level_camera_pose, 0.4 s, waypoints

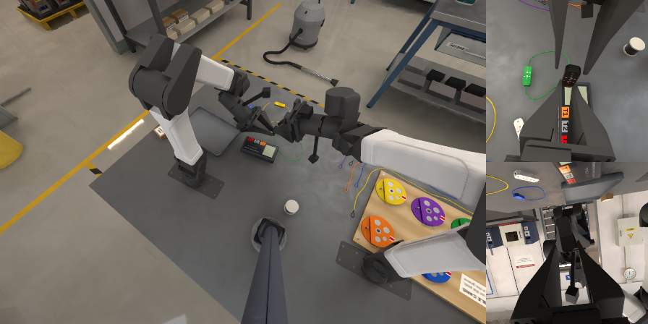R 114 494 385, -77 37 51, -54 4 -84, 28. L 95 525 397, 70 59 -39, -52 5 -85, 15. Camera 626, 0 88 47, 100 0 0
R528624346423537551446504416028 L524631349570559461448505415015

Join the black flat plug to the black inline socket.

R534620344423537552446505416028 L524631349570560460448504415005
